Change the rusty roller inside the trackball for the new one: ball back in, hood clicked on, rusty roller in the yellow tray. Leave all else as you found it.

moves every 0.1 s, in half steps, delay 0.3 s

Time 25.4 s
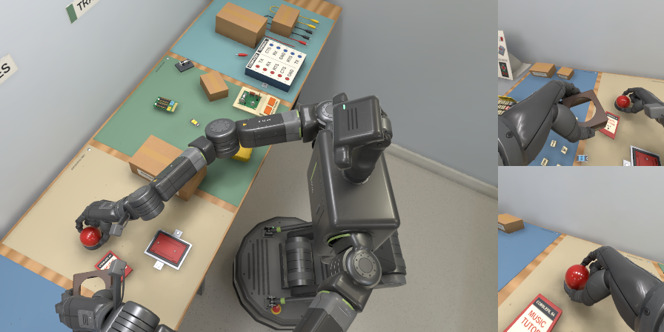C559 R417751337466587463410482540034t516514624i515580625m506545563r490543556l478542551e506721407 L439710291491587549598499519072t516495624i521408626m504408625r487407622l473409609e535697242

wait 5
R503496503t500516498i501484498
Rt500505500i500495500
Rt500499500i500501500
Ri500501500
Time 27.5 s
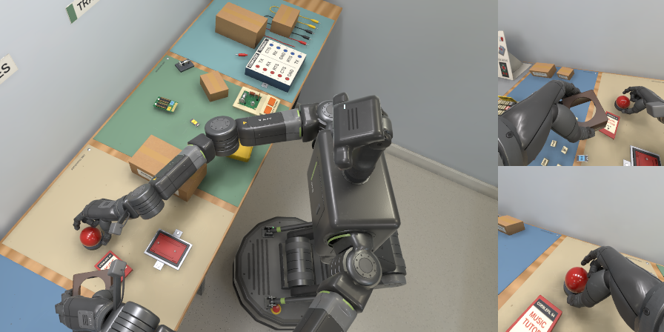C559 R418745337466587463410482540048t515504625i515590625m506543574r490540565l478540557e505716408 L439710291491587549598500519072t516495624i521408625m504408625r487407622l473409609e535696242

R543442553512486505500t500511500i500489500
R554458569515482505500t500511500i500489500
R562468576516480507500t500510500i500488500
R568480582519478507500t500509500i500488500e519490611
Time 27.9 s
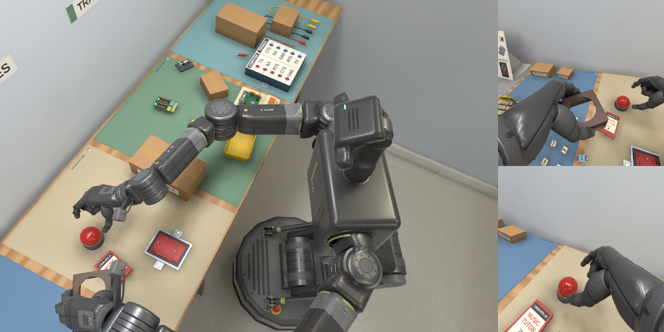C559 R423732344466588466409478534038t515510625i515582626m506543574r490540566l479539560e504708419 L439710291491587549598500519072t516495624i521408625m504408625r487407622l473409609e535696242

R570488585519476507500t500509500i500494500e526488610
R571494589521476506500t500509500i500494500
R573496591521474506500t500502499i500494499m500500499l500500499
R575496591522474505500t501509498i502486497m500500497r500500498l500500498
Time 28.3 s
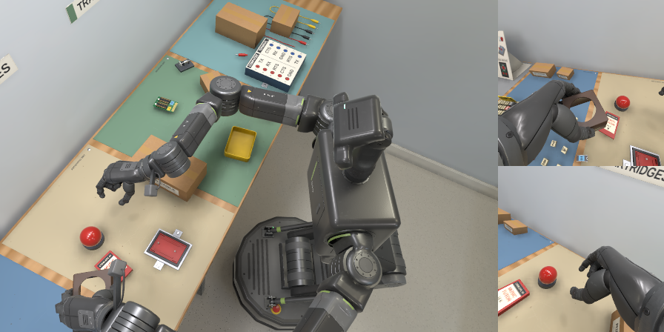C559 R436727360466590473406469517020t515522625i515569626m506543574r490540566l479539560e507706441 L439710291491587549598499519072t516495624i521408625m504408625r487407622l473409609e535697242

R575498591522474505500t500501500i500498500m500501500r500501500l501500500e560490601
R575498591522474505500t500508499i501494499m500500499r500500499l500500499e570486600
R574500592522474505500t499498501i499506501m500500502r500500501l500500501e579488595
R573498591522474505500
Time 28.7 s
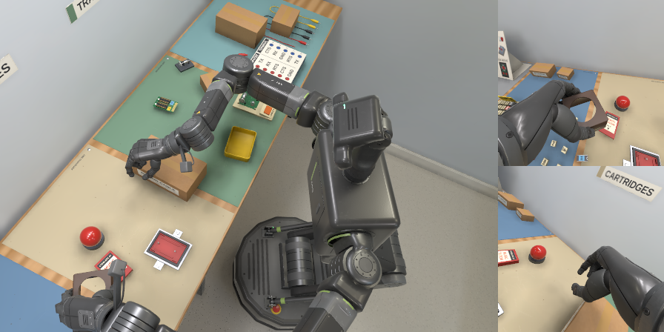C559 R451727379466592481407464495007t516529624i516559624m506543572r490540565l479539559e518705463 L439710291491587549598500519072t516495624i521408626m504408625r487407622l473409609e535697242

R573498591521472503500i499506501
R574498589520472501500
R574498589523474502500
R575498591523474502500 Lt503442481i499535496m501520497r501509500l500498499
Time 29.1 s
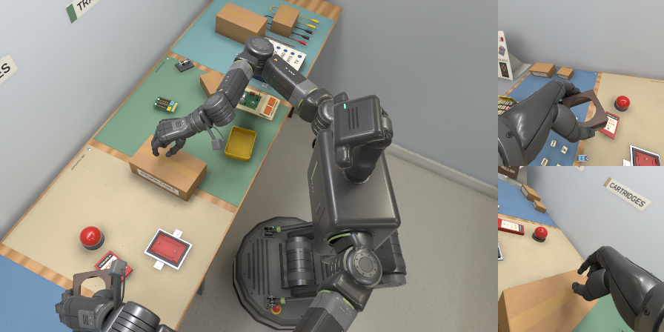C559 R466727397465593489411464472011t515528624i515565625m506544574r490540566l478539559e536703482 L439710291491587549598500519072t516495624i521408626m504408625r487407622l473409609e535697242

R574498589521474500500
R574498589521474500500
R571498589523474499500
R571498589523474499500
